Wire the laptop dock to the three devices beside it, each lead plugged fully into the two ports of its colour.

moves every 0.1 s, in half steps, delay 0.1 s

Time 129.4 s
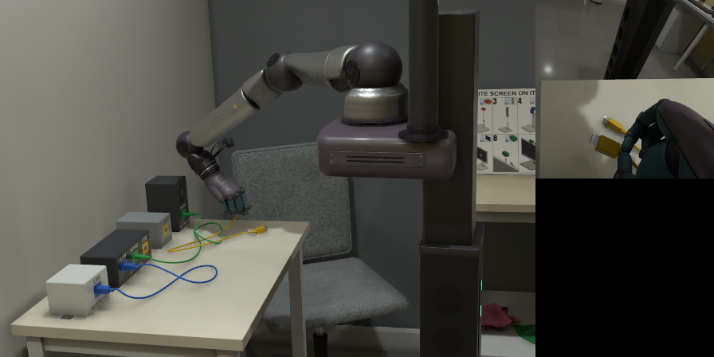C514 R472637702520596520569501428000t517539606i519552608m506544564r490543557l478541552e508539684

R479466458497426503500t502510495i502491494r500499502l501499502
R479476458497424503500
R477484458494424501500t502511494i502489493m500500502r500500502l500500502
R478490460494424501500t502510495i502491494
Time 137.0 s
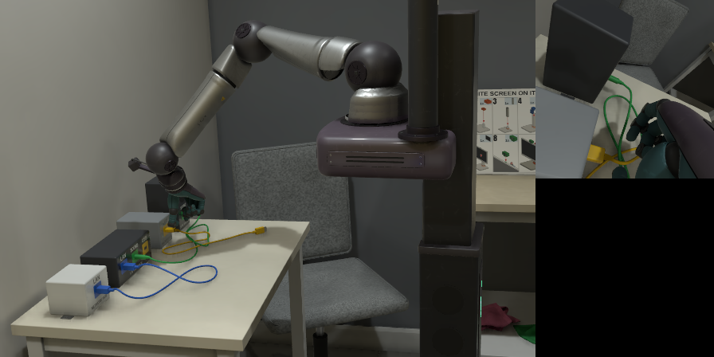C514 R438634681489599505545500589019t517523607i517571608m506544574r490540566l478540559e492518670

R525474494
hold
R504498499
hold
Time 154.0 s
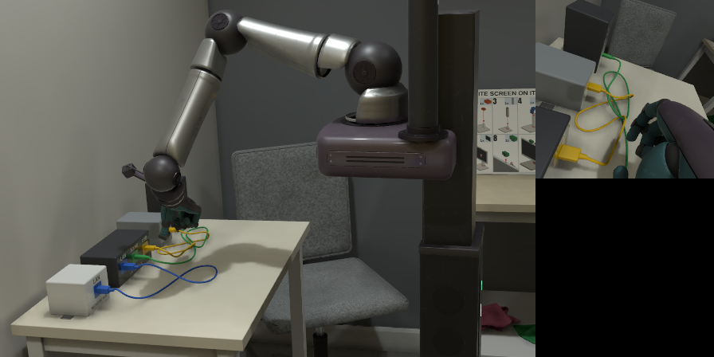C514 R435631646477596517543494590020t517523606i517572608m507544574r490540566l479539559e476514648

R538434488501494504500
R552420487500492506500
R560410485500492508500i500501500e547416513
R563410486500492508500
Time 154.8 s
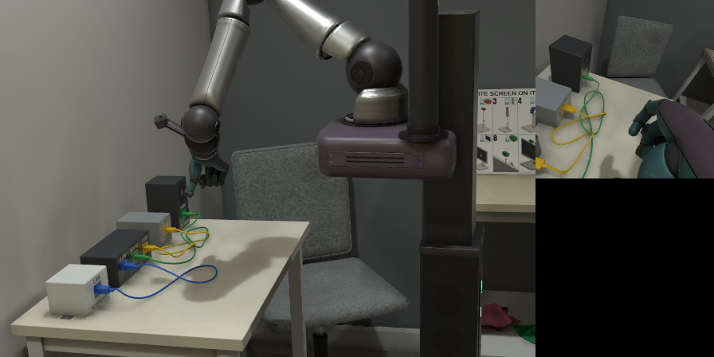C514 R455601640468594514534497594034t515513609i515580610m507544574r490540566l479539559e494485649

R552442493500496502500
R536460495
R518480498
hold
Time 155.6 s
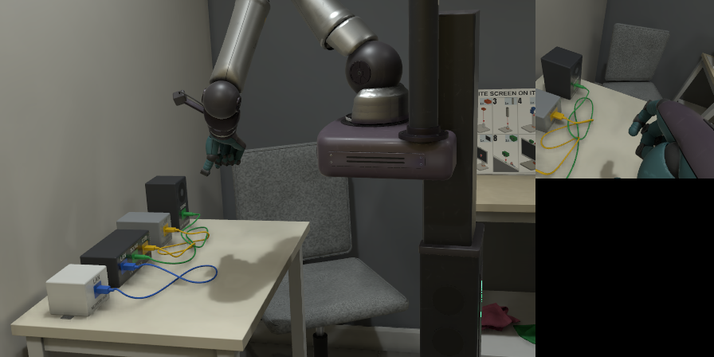C514 R462592639467593514533497594034t515513609i515580610m507544574r490540566l479539559e501476648

hold
hold
hold
hold
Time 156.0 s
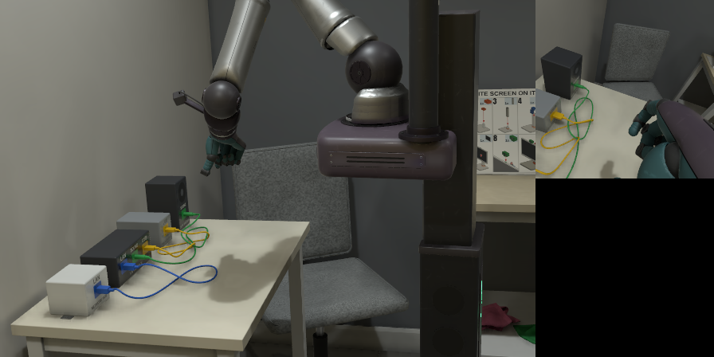C514 R462592639467593514533497594034t515513609i515580610m507544574r490540566l479539559e501476648

done
